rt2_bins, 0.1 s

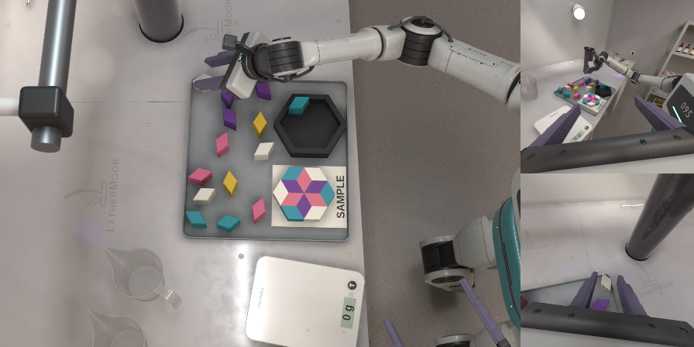R 688 -455 977, 59 -29 -75, -45 -89 0, 46. L 345 96 1184, 23 -90 -36, -88 -35 33, 128. Camera 635 259 2414, -3 -32 -95, -100 8 0

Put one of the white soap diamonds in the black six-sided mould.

0 129 128 125 128 128 128 163 128 128 128 128 128 128 0
